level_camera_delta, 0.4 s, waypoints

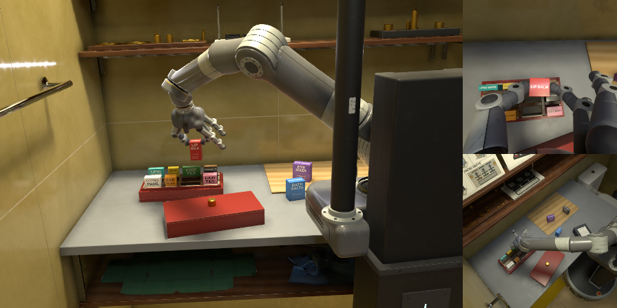R -148 412 1452, 8 81 58, 100 -4 -9, 35, tips 0 -31 176, 30 100 173, 0 28 178, -30 101 174. Camera 606, -1 31 95, 100 4 0

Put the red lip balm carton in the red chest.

R416520477500490501485t500505499i500500500m500491498r500500500
